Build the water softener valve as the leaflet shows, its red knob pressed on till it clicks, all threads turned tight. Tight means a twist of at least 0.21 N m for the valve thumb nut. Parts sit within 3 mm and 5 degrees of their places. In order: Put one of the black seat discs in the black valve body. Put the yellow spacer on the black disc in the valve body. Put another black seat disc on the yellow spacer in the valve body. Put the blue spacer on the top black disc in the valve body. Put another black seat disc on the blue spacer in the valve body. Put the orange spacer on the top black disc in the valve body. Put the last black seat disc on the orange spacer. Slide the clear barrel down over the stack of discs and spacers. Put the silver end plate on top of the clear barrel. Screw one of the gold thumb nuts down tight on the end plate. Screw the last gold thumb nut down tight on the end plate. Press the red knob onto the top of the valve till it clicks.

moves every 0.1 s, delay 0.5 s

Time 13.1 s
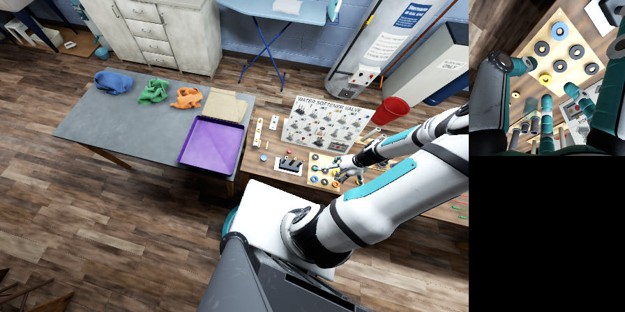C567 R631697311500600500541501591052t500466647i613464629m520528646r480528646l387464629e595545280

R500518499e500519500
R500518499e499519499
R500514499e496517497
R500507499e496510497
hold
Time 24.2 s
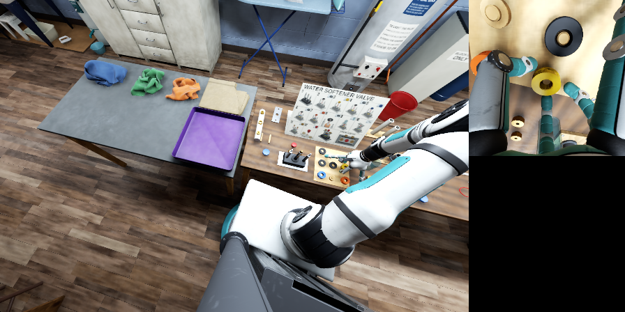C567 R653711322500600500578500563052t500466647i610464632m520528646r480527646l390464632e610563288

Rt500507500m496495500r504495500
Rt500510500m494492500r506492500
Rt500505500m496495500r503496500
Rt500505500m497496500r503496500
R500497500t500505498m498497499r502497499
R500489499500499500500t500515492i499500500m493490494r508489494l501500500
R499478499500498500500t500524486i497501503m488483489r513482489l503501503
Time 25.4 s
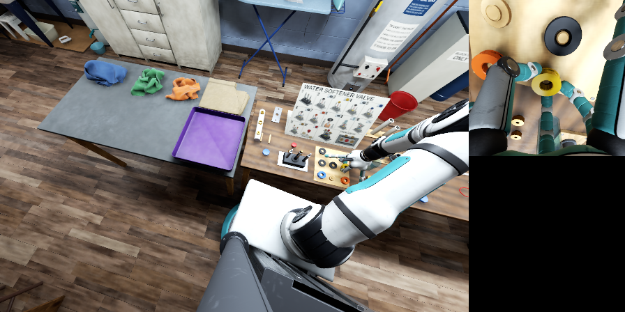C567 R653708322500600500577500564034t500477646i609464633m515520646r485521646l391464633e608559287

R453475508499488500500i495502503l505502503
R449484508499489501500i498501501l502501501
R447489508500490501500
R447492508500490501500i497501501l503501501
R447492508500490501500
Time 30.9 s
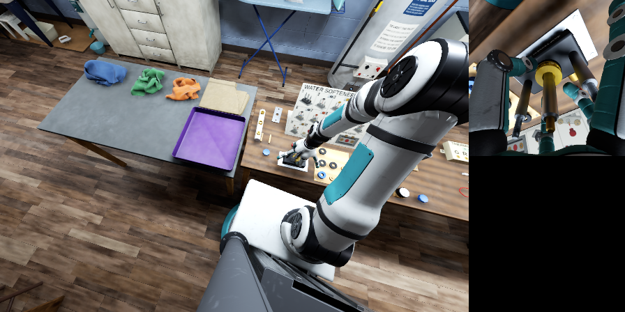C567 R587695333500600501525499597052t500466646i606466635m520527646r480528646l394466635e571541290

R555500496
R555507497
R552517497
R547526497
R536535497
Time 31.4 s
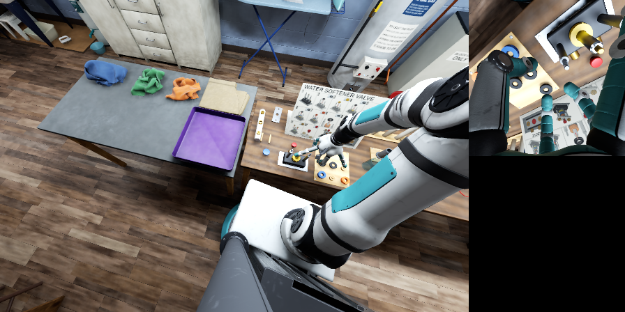C567 R609680328500600501525499597052t500466647i612463630m520528646r480528646l388463630e576535277

R523540498r500499500
R511534499
R504523499
R500511499500500500500
hold
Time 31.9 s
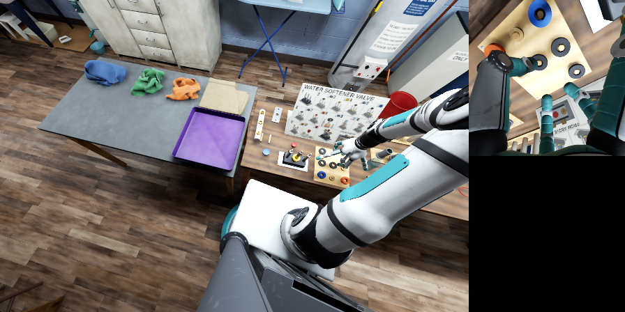C567 R635691326499600500525500597052t500466647i612463629m520528646r480528646l387463629e593546284

hold
hold
hold
hold
R499500500
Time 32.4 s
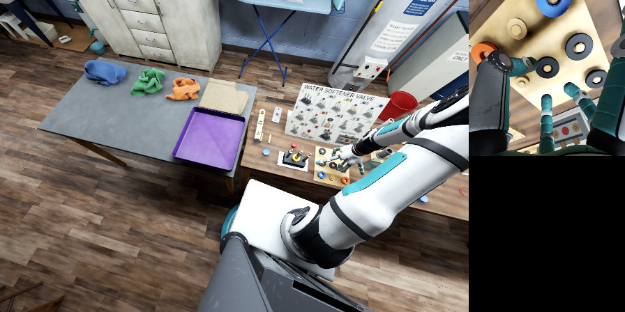C567 R638702326499600500525500597051t500466647i612463629m520528646r480527646l387463629e600553288

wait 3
R499505499
R499512499500500499500
R500516499
R500516500
R500515499
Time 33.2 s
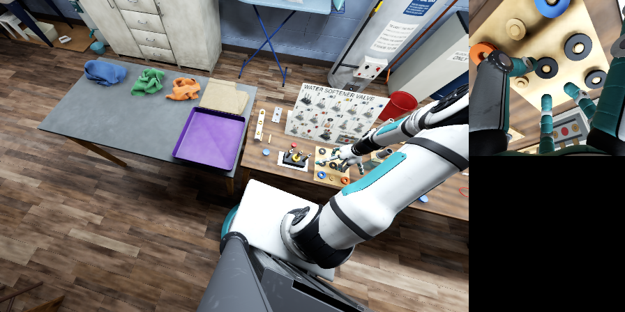C567 R638702326500600500525500597051t500466647i612463629m520528646r480527646l387463629e600553288

R500511499
R500505499
hold
hold
R499499499500501500500t500502500r501499500
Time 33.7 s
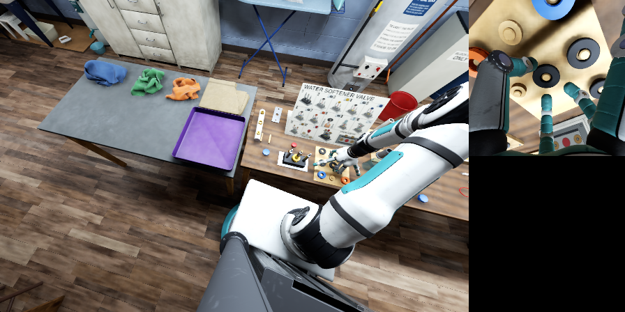C567 R638710326500600500525500597051t500466647i612463629m520528646r480527646l387463629e603558292

Rt500505500m498497500r503496500
Rm496494500r505494500
Rt500505500m494492500r503496500
Rt500505500m498497500r503496500
R500498499t500505500m497497500r503496500
R500489499t500505498m498497499r503496499
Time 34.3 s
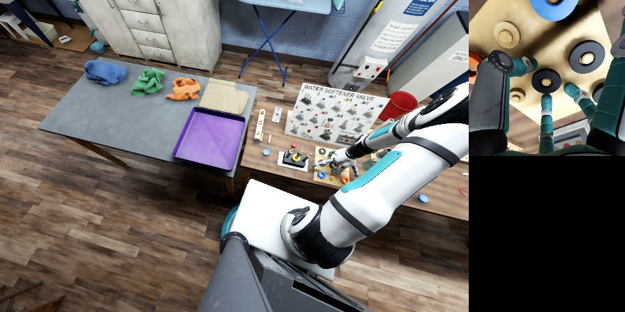C567 R638712326500600500526500596051t500467647i612463629m520528646r480527646l387463629e603559292

R500477499t500514493i495502504m492489494r508489494l505502504
R499462499t500519489i494502505m489485491r511485490l506502505
R496452500t500518490i494502505l506502505
R489448501t500520489i494502505m488485491r512484490l506502505
R481449502t500522488i494502505m486483490r513482489l506502505
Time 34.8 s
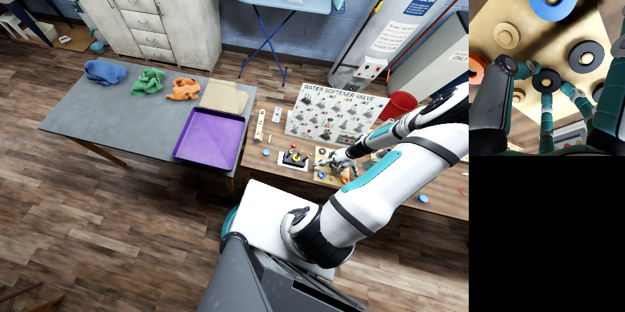C567 R638712326500600500526500597039t500473647i612463629m516522647r484522647l387463629e603559292

R469457504t500524486i494502504m485481488r514480487l506502504
R458467506t500525485i494502504m484481487r515479486l506502504
R450480506i494502504l506502504
R446489506i493502504l507502504
R445495507i493502504l507502504
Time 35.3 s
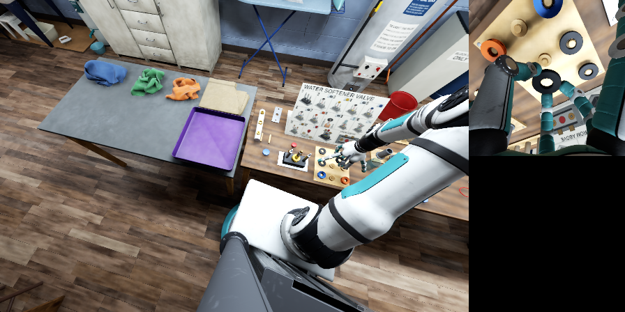C567 R635689326501600500526500597035t500475646i605466635m516521646r485521646l395466635e590543282

R445498507i493502504l507502504
R448500507i494502503r516480486l506502503
R452502506
R464505504
R478506502
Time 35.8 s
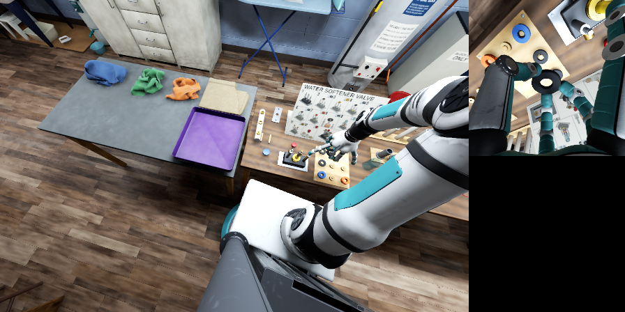C567 R610676330501600500526500596035t500475646i596469641m515520646r484521646l404469641e573534276

R490504500t500523487m485483488r515481487
Rt500517491i499501501m488487492r512485491l501501501
R501500499
hold
Rt500518491
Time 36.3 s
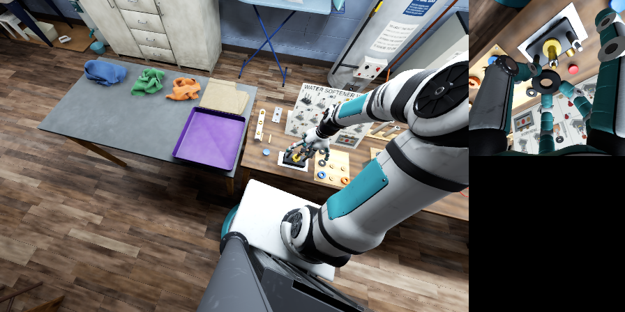C567 R586677334501600500526500596035t500475646i589471645m515520646r485521646l411471645e565532277

hold
R501499498
hold
hold
hold
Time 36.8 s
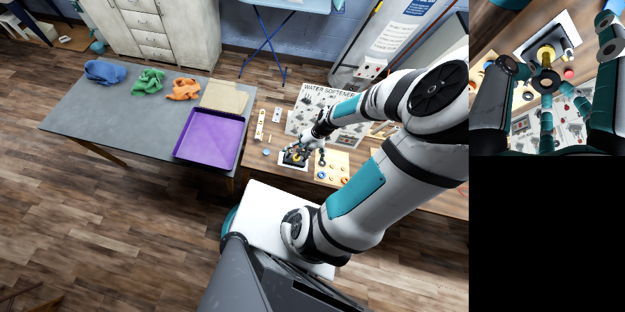C567 R584678334500600500526500597035t500475646i588472646m515521646r484521646l412472646e565533278

R501505498501499500500
R501510498
R500511499
R500509499i501499499m487488491r513485491l499499499
R500508499
R501509499
R501516499
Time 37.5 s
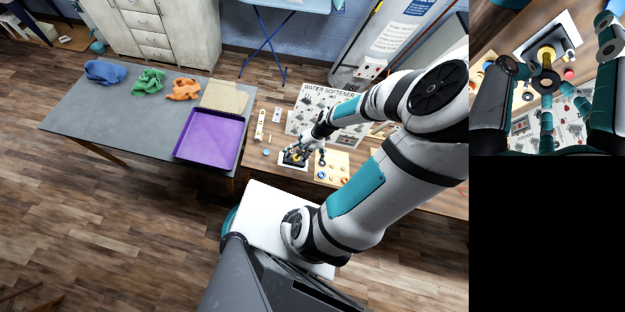C567 R585680334500600500525499597035t500475646i588472646m515521646r484521646l412472646e566533279

R500522499
R501526499
R501527498r513485490
R501524499
R501517499
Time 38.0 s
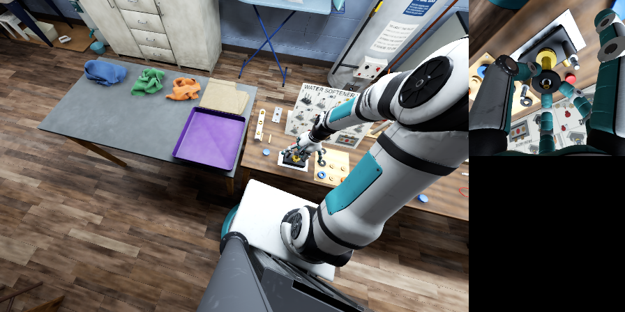C567 R585687334500600500525499597035t500475646i589471645m515521646r484521647l411471645e568536285

R500508499
R500502498t500519490m487486491r514485490
Rt500518491m487487492r513485490
R501499499
Rt500513494m490490494r510489493
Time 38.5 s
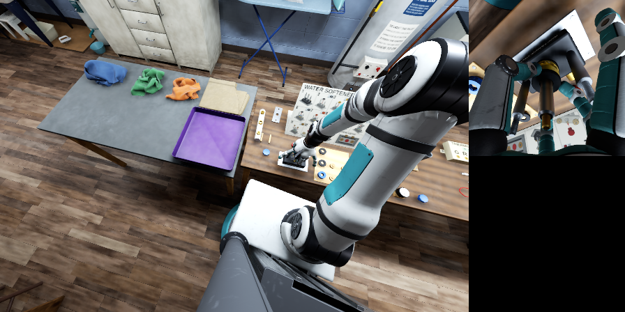C567 R584700334500600500525500597035t500475646i589471645m515521646r484521646l411471645e571544295

Rt500505498m497497498r504496498
Rt500499500m500500499r500501500
Rm500501500
Rm500501500r500501500
Rt500500499r500501500
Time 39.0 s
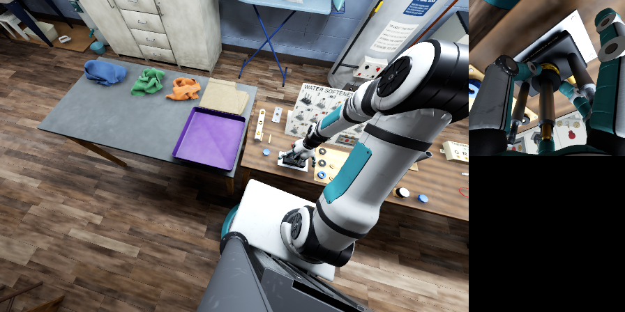C567 R584701334500600501525499597035t500475646i589471645m515521646r485521646l411471645e571544296

Rt500498500m501502500r498502500
Rt500494500i508498496m503505500r496505500l492498496
R500496499t500493500i515495491m504505500l485495491
R500489499t500495500i516495490m503504500r498503500l484495490
R501481498t500498500i515495490l485495490
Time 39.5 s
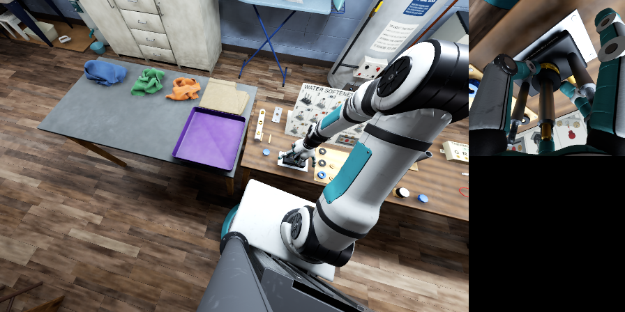C567 R584701334500600501525499597040t500472646i589471645m516522646r483523647l411471645e571544296

R503469497500501500500i510497493l490497493
R506459495i507498494l493498494
R514457490500501500500
R523462484i502499498l498499498
R534477479500501500500i504499496l496499496
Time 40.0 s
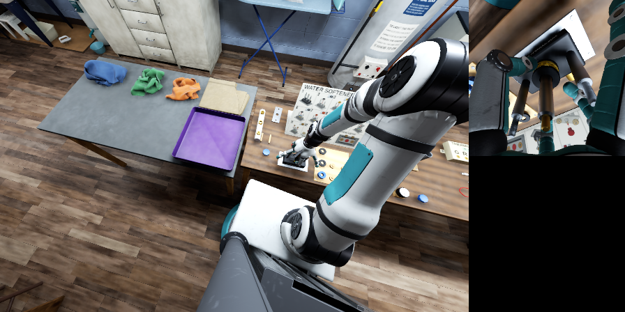C567 R584696334500600501525499597052t500466646i605466636m520527646r480528647l395466636e570541292

R540492474500502500500i504499496l496499496
R542506473i503499497l497499497
R541515474499501500500i502499498l498499498
R537525477499501500500
R532532480i503499497l497499497
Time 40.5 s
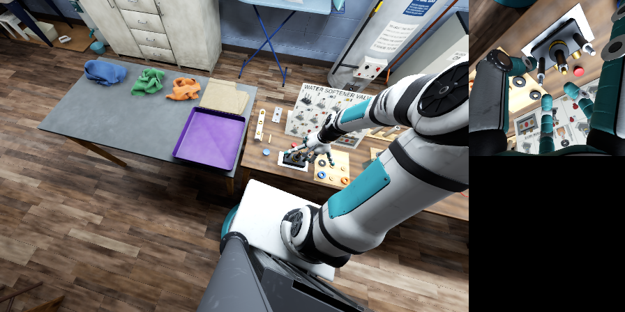C567 R594677328500600501527499596052t500465646i610464632m520528646r480528647l390464632e568532274

R524538484500501499500
R515539489500501499500
R507531495
R502521498
R500510499
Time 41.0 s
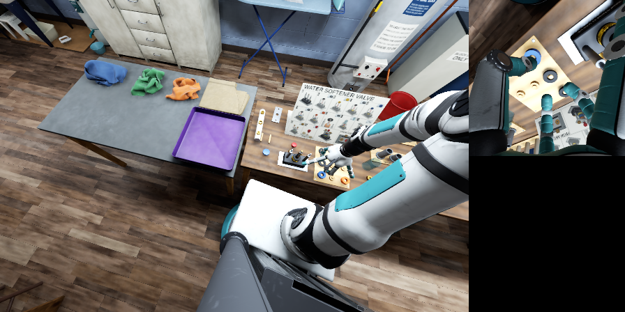C567 R614687315499600501529500596052t500465646i611464631m520528646r480528647l389464631e581536276

hold
R500499499
hold
R500500499
R500506499500501500500
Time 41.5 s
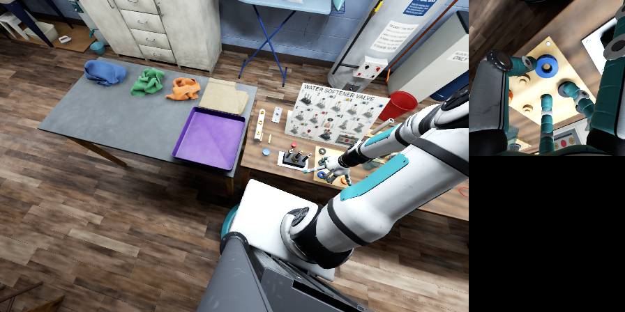C567 R619701312500600500530500595052t500465646i611464631m520528646r480528647l389464631e591545283

R499512500
R499516499
R499517499
R500515499
R500511499500500500500
R500505499
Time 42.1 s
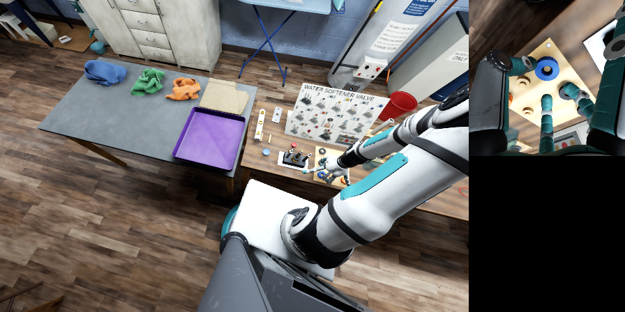C567 R619704312500600500531500595052t500465646i611464631m520528646r480528647l389464631e593546285

hold
hold
hold
R500500499
Rt500503500i502499498m498497500r503496500l498499498
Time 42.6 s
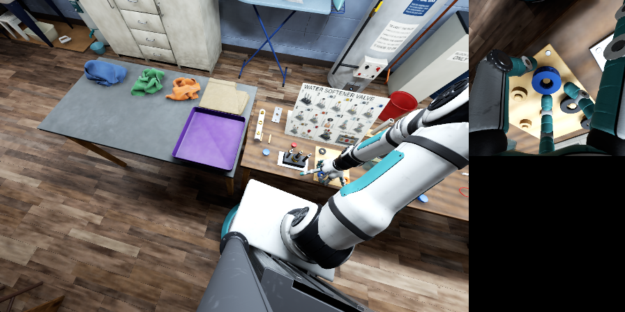C567 R618711312500600500531500595052t500465646i611464631m520528646r480528647l389464631e597552289

Rt500507500m496495500r505494500
Rt500510500m494492500r503495500
Rt500505500i501500499m497496500r504495499l499500499
Rt500505500m497496500r503495500
Rt500504498m498497498r503496498
R500494499t500512494i498501501m494491495r506492495l502501502
R500484499t500518490i496501504m490487492r510487491l504501504
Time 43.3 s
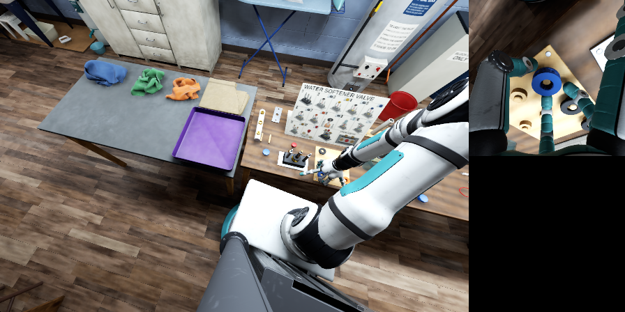C567 R618711312500600500531500595044t500470646i612463630m518525647r483524647l388463630e597552289

R498471500t500519490i494502505m490486492r511485491l507502506
R496458502500499500500i494502505l508502506
R490452505i495502504m490487492l507502505
R484451510500499500500t500520489i495502504m488485491r512484490l505502504
R476456515t500522487m487483489r513482488l506502504
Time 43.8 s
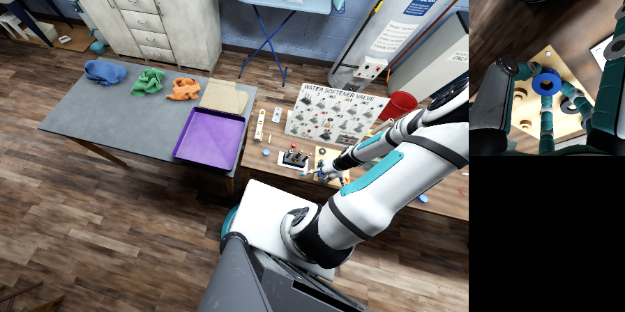C567 R618710312500600500531500595034t500475646i609465633m515520646r485521646l390464632e595549287

R469463519500499501500t500524486m486482488r514481487
R462471522500498501500l502501502
R459478526m486483488l502501501
R458485527500499500500t500523486l502501501
R459493526500499501500
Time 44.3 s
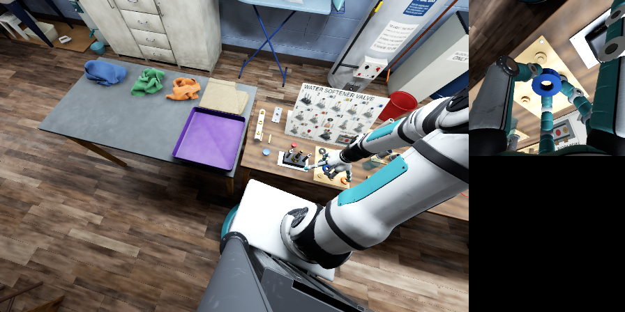C567 R613686316501600500530499595032t500477645i602467639m515519646r485520646l398467639e578535275

R467501520500499501500l502501501
R481509512500499501500l503501501
R492511505
Rm485483488l503501501
Rl504501502
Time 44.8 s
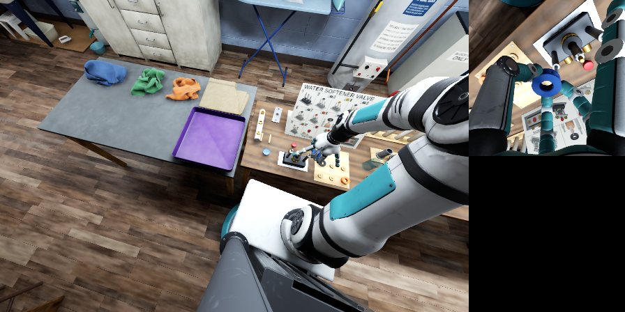C567 R592674329501600500527500596032t500477645i600468640m515519646r485520646l404469642e566531273

hold
hold
R500505499501499500500
R500510498
R500511497
